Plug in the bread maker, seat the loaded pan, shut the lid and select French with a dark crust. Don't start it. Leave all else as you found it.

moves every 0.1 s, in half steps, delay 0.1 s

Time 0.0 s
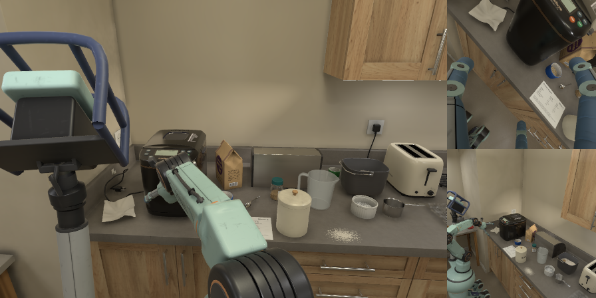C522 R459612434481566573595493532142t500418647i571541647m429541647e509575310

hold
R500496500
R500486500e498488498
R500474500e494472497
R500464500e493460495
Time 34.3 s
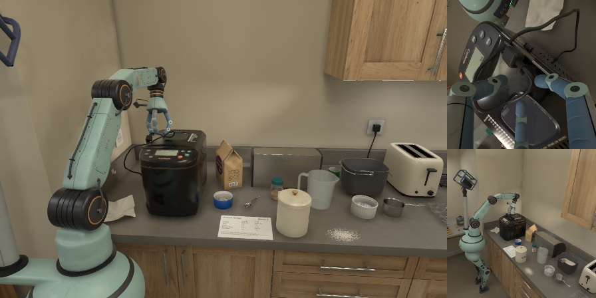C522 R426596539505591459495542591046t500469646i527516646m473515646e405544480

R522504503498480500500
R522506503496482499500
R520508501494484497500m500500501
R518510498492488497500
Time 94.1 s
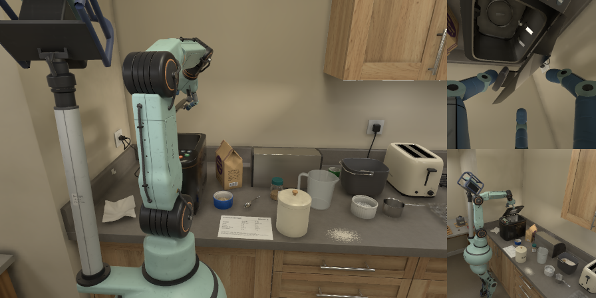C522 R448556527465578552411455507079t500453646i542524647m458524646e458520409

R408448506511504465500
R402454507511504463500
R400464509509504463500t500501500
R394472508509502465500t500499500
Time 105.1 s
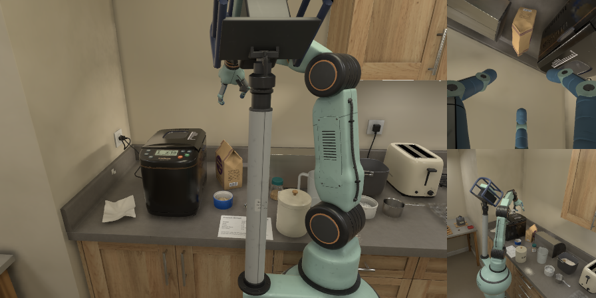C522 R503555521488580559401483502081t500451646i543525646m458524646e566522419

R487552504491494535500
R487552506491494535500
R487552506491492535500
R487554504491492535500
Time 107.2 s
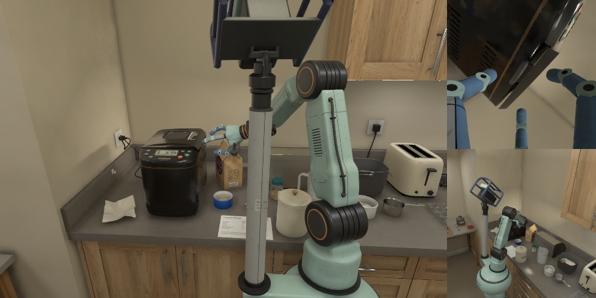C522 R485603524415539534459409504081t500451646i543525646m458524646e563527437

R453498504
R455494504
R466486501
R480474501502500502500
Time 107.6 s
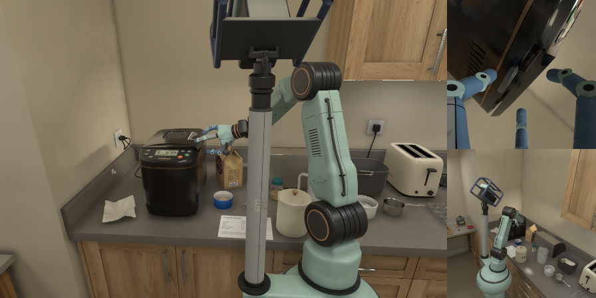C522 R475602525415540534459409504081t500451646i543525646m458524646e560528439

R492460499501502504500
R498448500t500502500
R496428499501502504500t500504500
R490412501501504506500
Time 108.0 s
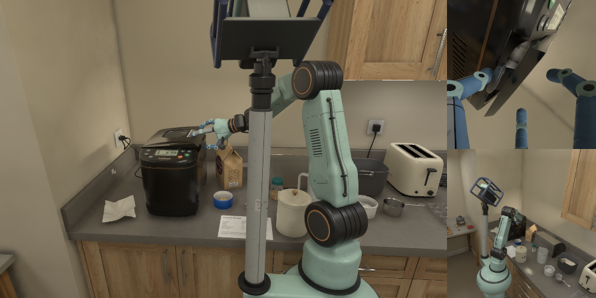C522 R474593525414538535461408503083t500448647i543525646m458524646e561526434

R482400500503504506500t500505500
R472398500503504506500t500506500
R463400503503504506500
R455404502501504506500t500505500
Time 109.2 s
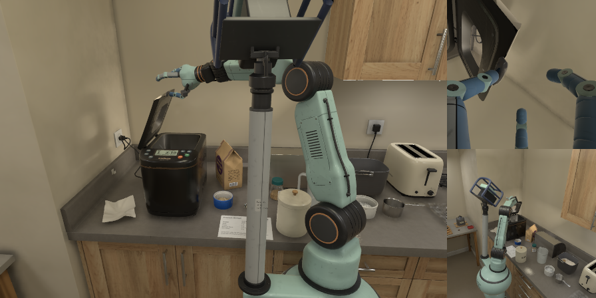C522 R438538528414524545474403503079t500454646i543525646m458524646e548529436

R419474505501504506500
R427480504501502506500t500499500
R433486505501502506500t500498500
R437492506501502506500
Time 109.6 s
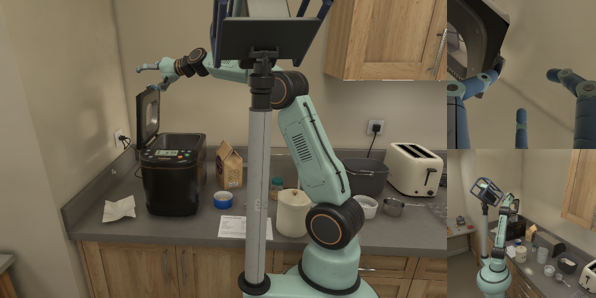C522 R421533529414521546478403502080t500453646i543525646m458524646e536537442

R447496503501502504500
R459498503501502504500
R478498501
hold
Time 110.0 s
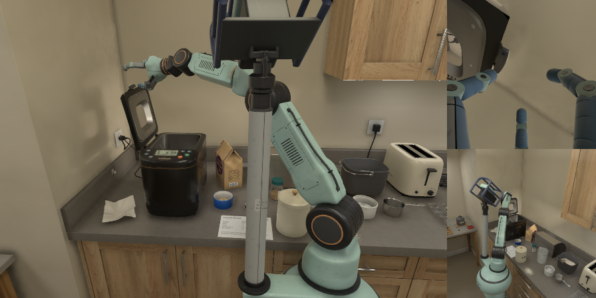C522 R411532530414518548481402502081t500452646i543525646m458524646e528542445

R500500500
hold
Rm499500500
Rt500495502i504502502m495503502
Rt500484503i513508502m486508502
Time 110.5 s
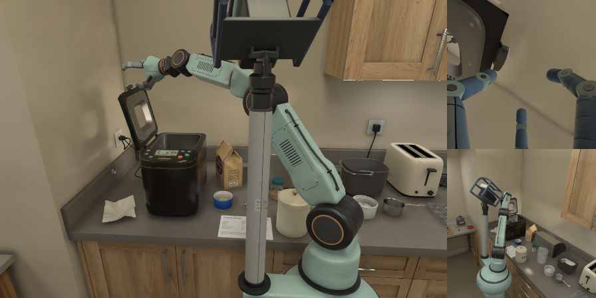C522 R411532530414518548481402502081t500452646i543525647m458524646e528543445

Rt500475502i522513501m477513501
Rt500472499i524514499m476514499
Ri517510498m483510498
hold
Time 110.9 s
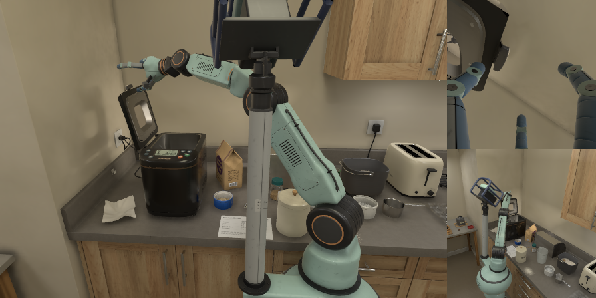C522 R411532530414517548481402502136t500424648i566538648m434538648e528543445

Rt500497499
hold
R504500499500500498500t500502500i499499500m501499500
R529502494499502494500t500508502i491495503m509495503
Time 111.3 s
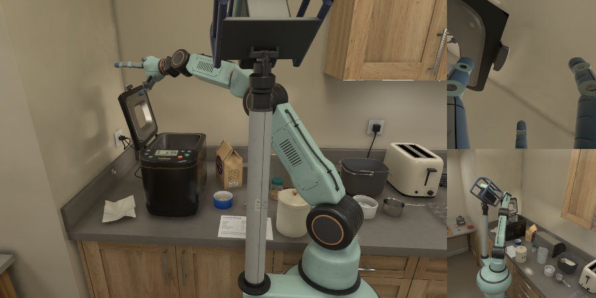C522 R411532530414517548481402502142t500418647i570541647m430541647e528543445

R558504488498504488500t500505500i497498500m503498500
R588502480496506481500t500503499i498499499m503499499
R602506476497506479500t500506498i495497498m505497498
R608508474495506477500t500506501i492495502m508495502
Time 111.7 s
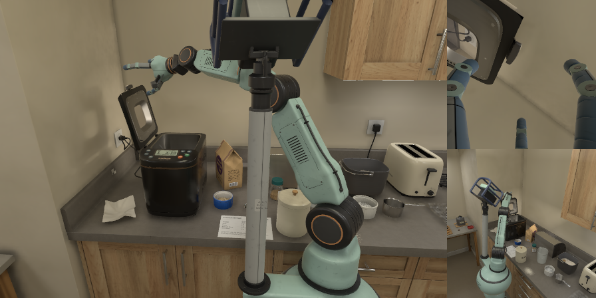C522 R422533528417525550473404504136t500424647i566538648m435538648e537535440

R608508474495508475500t500520503i474485503m526485503
R608508476493508475500t500502500i498499499m502498499
R608510474493508475500t500504498i498499497m502499497
R608512476494508473500t500500498
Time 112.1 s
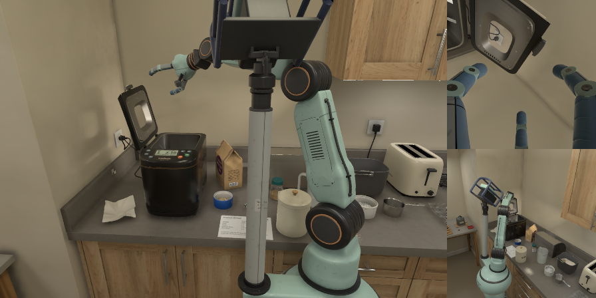C522 R445535522425540553458410508101t500438649i549528650m451528650e553526429

R608512478494508471500t500506499i500500498m500500498
R606514480494508471500t500503500i497498500m503498500
R608514480494508471500t500505500i495497500m505497500
R607516482494510469500t500505500i492496501m508496501
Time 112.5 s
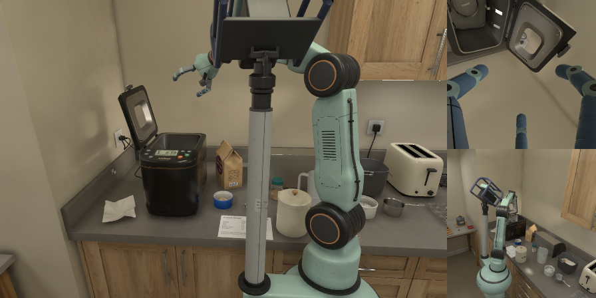C522 R469538517437555555442420514107t500439647i554531646m447531646e565522419

R605516482494510467500t500518499i478487498m522487498
R605518484492510467500t500502500i498499500m502499500
R605520484492510467500t500499500i501501500m498501500
R607522484493510465500i506503500m494504500
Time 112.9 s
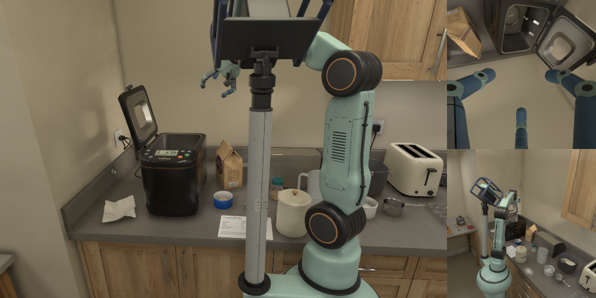C522 R495543512457571555425437523080t500449647i541523647m460523646e574520409

R605522484493510465500t500501500i502501500m498501500
R605522484492510467500
R607522484492512467500t500504500i499499500m501499500
R607520484493512465500t500506499i491495499m509495499
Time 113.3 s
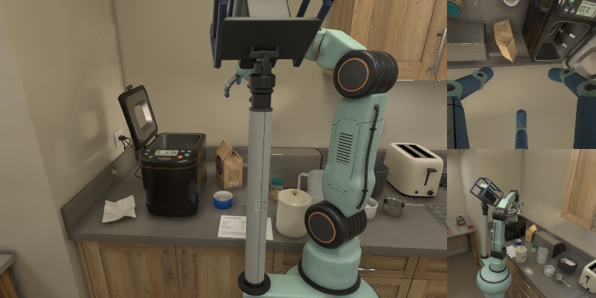C522 R519548508479582554415458531088t500447647i545526647m455526647e578520403

R607520484493510465500t500503500i498499500m502499500
R605522484493510465500t500510499i488493499m512493499
R605522484493510465500t500501500i500500501m500500501
R605522484494510467500i501501500m499501500
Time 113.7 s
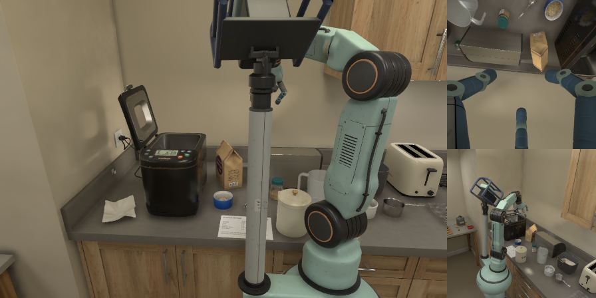C522 R542553504503587550409482538073t500454646i538522646m462522646e580520397

R605522484494512467500t500499500i503502500m497502500
R605522484493512465500m498501500
R605522486493510465500t500500501m501500500
R605524486492510467500t500505500i493496499m507496499
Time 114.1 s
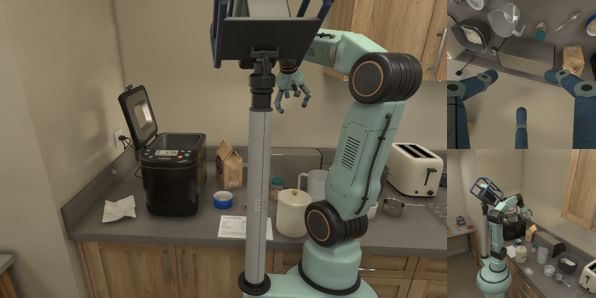C522 R566558500528585545411505545076t500454646i540523646m460523646e580521391

R605522486494510467500t500503499i498499499m503499499
R605522486495510465500t500511498i487493498m512493498
R605522486495510465500t500502498i500500498m500500498
R597520487494510469500t500504500i495497499m504497499
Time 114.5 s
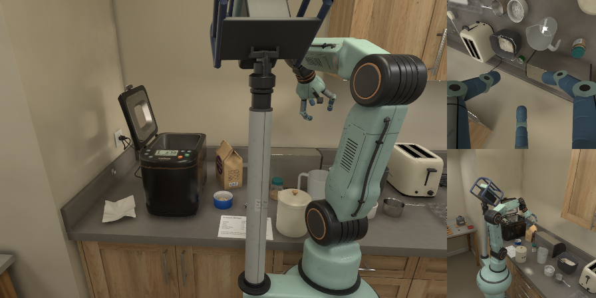C522 R589563496550577538418528550061t500460645i533519645m467519645e578521387

R584518487494510473500t500497499i505503500m495503500
R566514493495508477500t500502499i498498499m502498499
R547510496498504484500t500507498i492495498m508495498
R522506499499502492500t500498500i502501500m498501500
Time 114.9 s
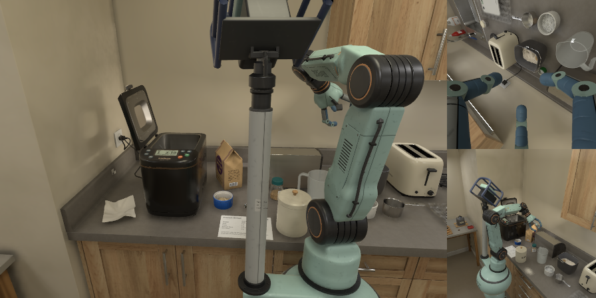C522 R605566493564569533427543553062t500460644i534520644m466520645e576521386

R508502499t500496500i504503500m496503500
Ri507504500
hold
R500502502498498500500
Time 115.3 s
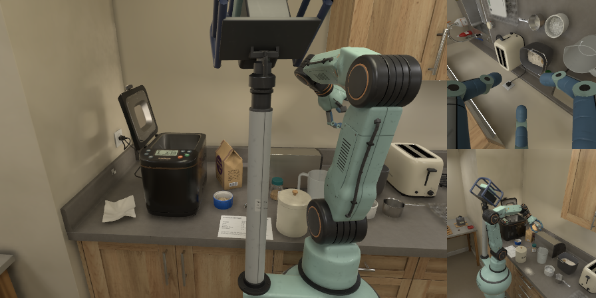C522 R608567493567567532429546553065t500459644i535520644m465520644e575521386

R508520513490490499500t500505499i494497499m506496499
R517540524482482500500t500503497i498499497m502499496
R522552533478478501500t500506499i493496498m507496498
R523556535474476500500t500514496i484490494m516491494
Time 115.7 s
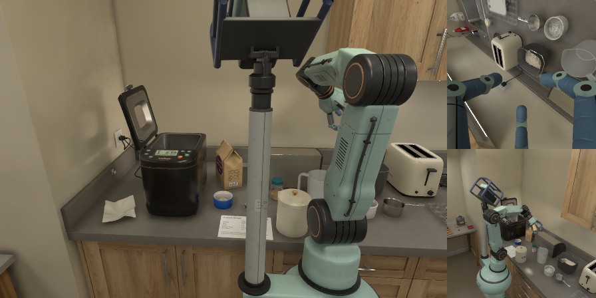C522 R611573496564570531425550542058t500462642i532519642m468518642e573521391

R526558534474474500500t500501496i500500497m500500497
R526556534474472500500t500504497i495497497m505497497
R525556536474472500500t500492500i507504498m492504498
R523558535474474500500t500499496i503502496m497502496
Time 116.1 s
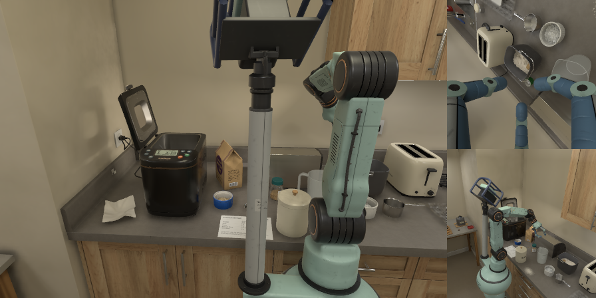C522 R616585503558576529418556516045t500467639i526515638m474515638e572520402

R523558535474474500500
R525558536474474500500t500506497i494497497m506496497
R525556538474474500500t500499501i500500498m500500498
R525554540474474500500t500502497i499500498m501499498
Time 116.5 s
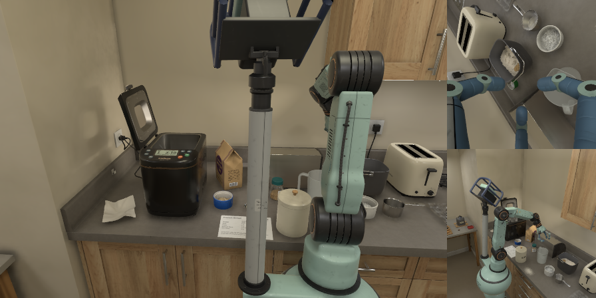C522 R621598511552582523417555489046t500468636i526515635m474515635e574521417

R526552544474474500500t500505495i495497495m505497495
R528550544474474498500t500502497i500500499m500500499
R530548548474472498500t500500501i497498499m503498499
R529546552476474501500t500497501i502501501m498501501
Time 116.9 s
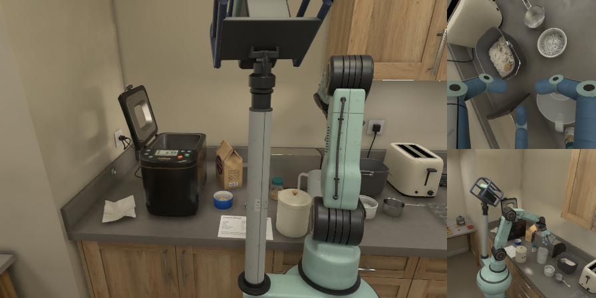C522 R627609520548586516422550462040t500471632i524514631m476514631e578525433

R531544555476474501500t500499500i502501501m498501501
R533542557474474500500t500501499
R532540561474474500500
R534538565474474498500
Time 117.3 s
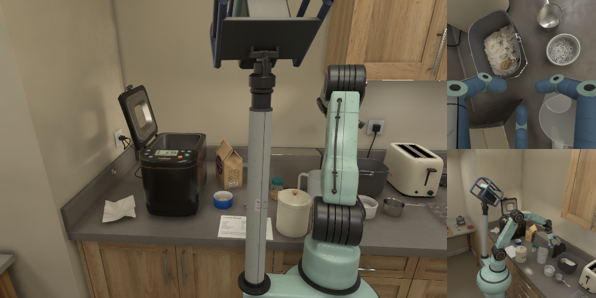C522 R634619532544589507432539438044t500469633i526515632m474515633e584535451

R534536565476474499500
R532534561476474501500
R528528550480480499500
R519520535486486498500
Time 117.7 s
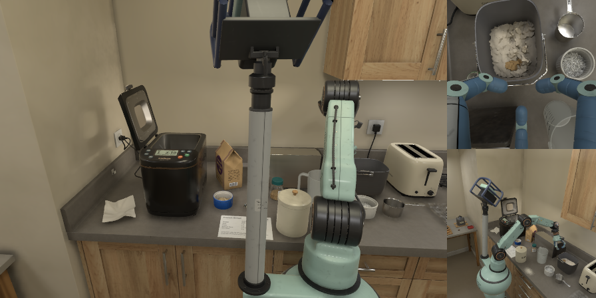C522 R641627545543590498445525420044t500470633i526515633m474515633e590548467

R510510517494492499500
hold
R500500500
hold
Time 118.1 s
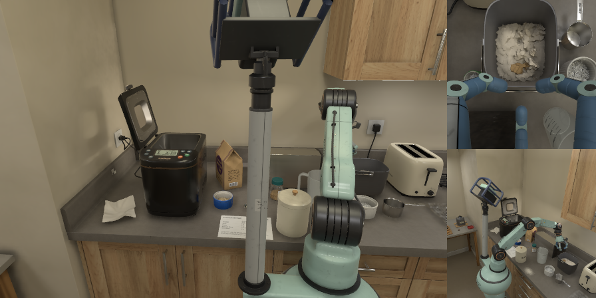C522 R643629549544590496449522417044t500470633i526515633m474515633e591551470

R500502500500500502500
R506516501500500514500
R512532502502502527500
R514544502504502531500
